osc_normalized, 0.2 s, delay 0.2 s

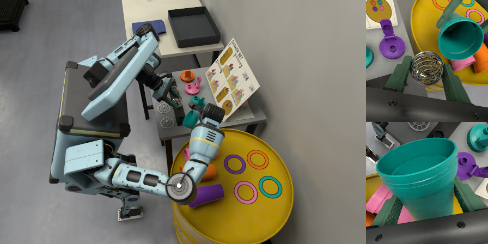R 503 -82 189, -13 45 -89, 61 74 29, 74. L 425 28 242, 63 -35 -69, -47 -88 1, 48. Base. Camera 289 -697 1078, 13 58 -80, 98 -21 1

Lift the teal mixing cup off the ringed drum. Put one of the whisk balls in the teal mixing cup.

[0.008, 0.064, -0.030, 0.032, 0.017, -0.024, -0.17, 0.015, -0.010, -0.010, -0.013, -0.016, -0.009, 0.30, 0.000, 0.000, 0.000]
